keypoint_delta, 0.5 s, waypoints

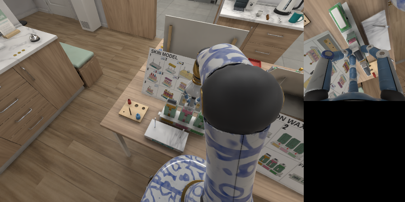R 189 545 370, -1 100 -10, -99 -3 -17, 18, tips 0 -14 143, 23 13 147, -10 0 141. Base. Camera 732, 0 81 58, 100 0 0

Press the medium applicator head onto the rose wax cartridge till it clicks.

R495510510492497485520499491t500508496i477487488m508500496 B500500500
